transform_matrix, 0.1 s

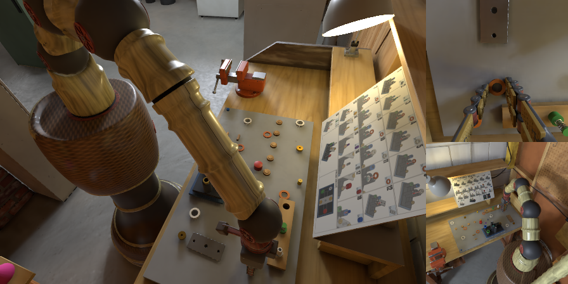R 357 -620 818, 0 0 -100, 64 77 0, 34. Base. Camera 244 -775 1522, 17 65 -74, 94 -34 -8
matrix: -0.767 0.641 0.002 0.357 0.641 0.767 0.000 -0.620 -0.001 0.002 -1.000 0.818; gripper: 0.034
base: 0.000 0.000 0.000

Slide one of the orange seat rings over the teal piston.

matrix: -0.767 0.641 0.000 0.356 0.641 0.767 0.000 -0.619 0.000 0.000 -1.000 0.815; gripper: 0.029
